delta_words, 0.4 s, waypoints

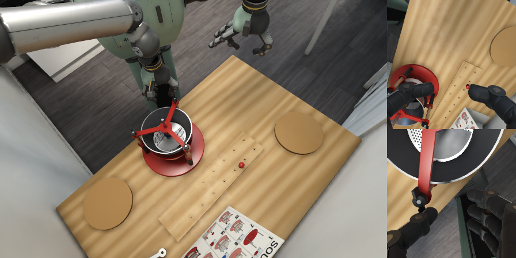R -157 658 458, 0 100 0, -100 0 1, 39, tips 0 -28 144, 23 29 146, 0 29 146, -23 29 147. L 121 520 503, 0 100 0, 92 0 -40, 40, tips 0 29 129, 23 -102 129, 0 -28 130, -23 -102 129. Base. Camera 873, -6 90 43, 100 7 0

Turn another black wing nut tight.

R right 29 down 1 near 15 ccw 5 open 3t500497501i500500500m500500500r500500500 L right 1t500500499i500500501m500499500r500500500 B500500500
